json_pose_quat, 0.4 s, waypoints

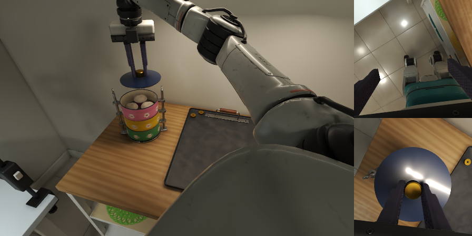R 585 -450 287, 6 -7 -100, -72 -69 1, 31. L 333 68 469, 0 0 -100, 0 -100 0, 128. Base. Head -53 39. Camera 122 -68 551, 47 -62 -63, -79 -61 0
{"right": {"position": [0.585, -0.450, 0.287], "rotation": [0.022, 0.919, -0.392, 0.043], "gripper": 0.031}, "left": {"position": [0.333, 0.068, 0.469], "rotation": [0.000, -1.000, 0.000, 0.000], "gripper": 0.128}, "base": [0.000, 0.000, 0.000], "head": [-0.918, 0.684]}

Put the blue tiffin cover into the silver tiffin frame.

{"right": {"position": [0.596, -0.434, 0.242], "rotation": [0.018, 0.920, -0.389, 0.045], "gripper": 0.000}, "left": {"position": [0.332, 0.068, 0.469]}}
